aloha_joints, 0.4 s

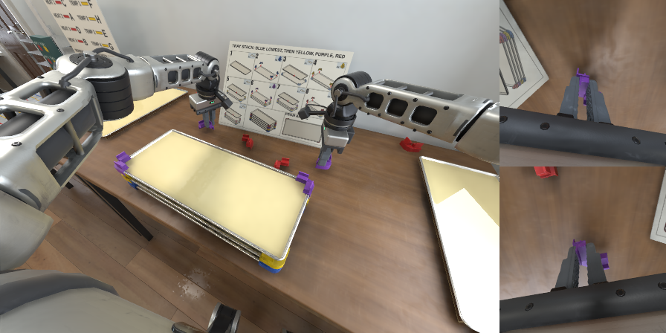R joints 89 14 -95 62 -88 85 -44, 548 -71 920, 0 0 -100, 100 5 0, 12. L joints 93 27 -109 41 -87 76 -109, 632 343 922, 12 19 -97, -84 55 0, 12. Torso joints 407. Base. Camera 118 24 1281, 67 21 -71, 29 -96 0
[1.620, 0.479, -1.900, 0.711, -1.525, 1.326, -1.905, 0.11, 1.558, 0.238, -1.664, 1.088, -1.538, 1.482, -0.773, 0.11, 0.407, 0.000, 0.000, 0.000]

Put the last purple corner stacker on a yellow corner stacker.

[1.798, 0.616, -1.897, 0.959, -1.534, 1.478, -1.748, 0.00, 1.710, 0.301, -1.589, 1.310, -1.450, 1.627, -0.579, 0.00, 0.407, 0.000, 0.000, 0.000]
